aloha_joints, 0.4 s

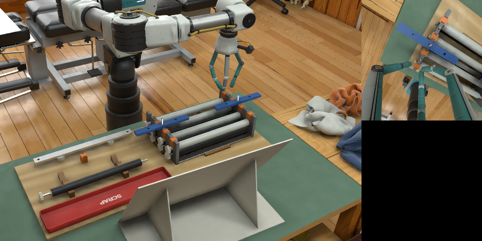R joints 106 -1 -91 86 -82 90 -3, 430 191 121, 0 0 -100, 0 -100 0, 20, tips 0 -38 199, 5 2 199, -5 2 199. Torso joints 246. Base. Camera 1524 -677 958, -69 44 -58, 51 86 4
[1.854, -0.010, -1.580, 1.509, -1.428, 1.568, -0.053, 0.11, 0.000, -0.038, 0.199, 0.005, 0.002, 0.199, -0.005, 0.002, 0.199, 0.246, 0.000, 0.000, 0.000]

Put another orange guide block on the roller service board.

[1.820, -0.014, -1.610, 1.517, -1.457, 1.543, -0.044, 0.10, 0.000, -0.039, 0.199, 0.003, 0.001, 0.198, -0.002, 0.002, 0.198, 0.246, 0.000, 0.000, 0.000]
